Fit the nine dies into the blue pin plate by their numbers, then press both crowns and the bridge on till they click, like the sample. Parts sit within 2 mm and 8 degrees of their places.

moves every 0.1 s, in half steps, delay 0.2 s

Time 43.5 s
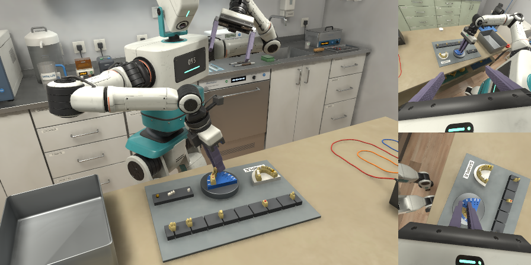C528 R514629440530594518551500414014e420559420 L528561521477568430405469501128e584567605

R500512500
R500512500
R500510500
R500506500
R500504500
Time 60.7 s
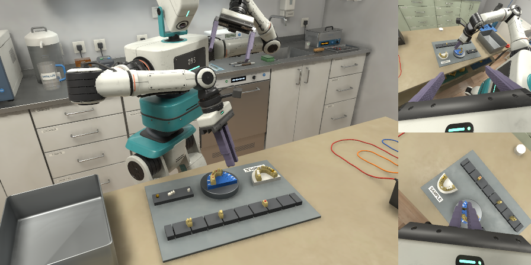C528 R523622435531593482449500414014e433552419 L528561521477568430405469501128e584567605

R500520500
R500512500
R500506500
hold
hold
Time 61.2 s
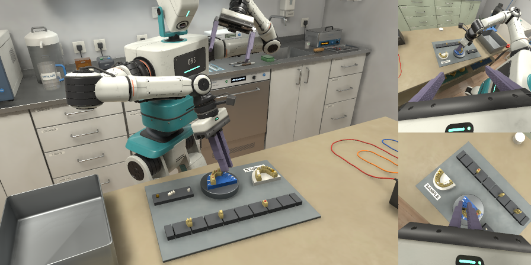C528 R520627436530593480445500417014e432554418 L528561521477568430405469501128e584567605

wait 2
R500502500
R500504500
R498506501
R500506503
R498506501
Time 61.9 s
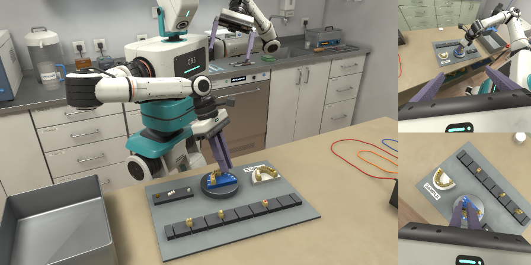C528 R520628436530593480445500417014e432554418 L528561521477568430405469501128e584567605

hold
R498504501
R498508501
R500510500
R500512500
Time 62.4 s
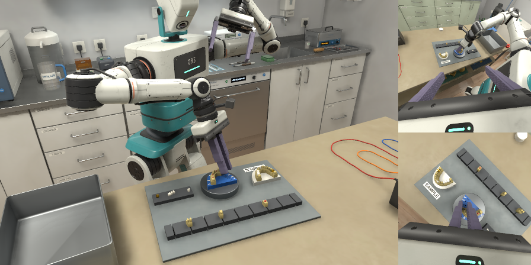C528 R519630436530593480445500417014e432555418 L528561521477568430405469501128e584567605

R500512500501500502500
R500510500
R500508500
hold
hold
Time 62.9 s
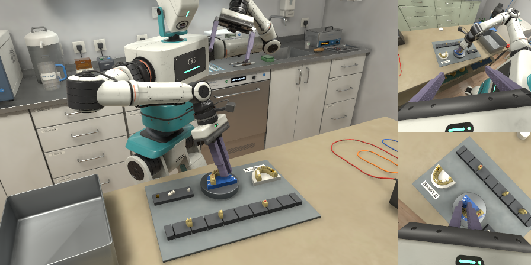C528 R520632436529593480445500417014e433556418 L528561521477568430405469501128e584567605

R500502500500500500514
R500500500500500500505
hold
hold
hold
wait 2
